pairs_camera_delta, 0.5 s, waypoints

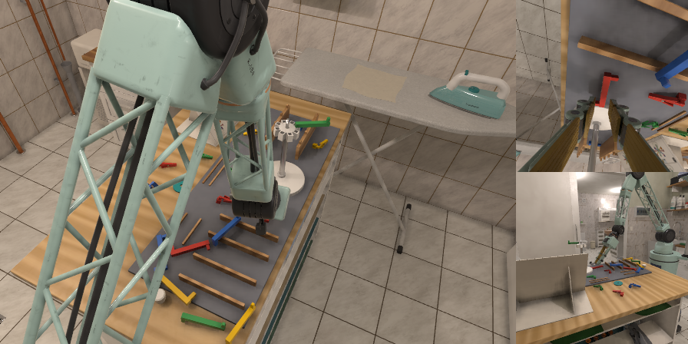R 40 85 1064, 13 9 99, -97 -21 15, 29. Base. Camera 1726, 3 -70 -72

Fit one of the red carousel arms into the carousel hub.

position x=+2 y=+3 z=+34 | base forward=+0 left=+0 turn_left=+0.0
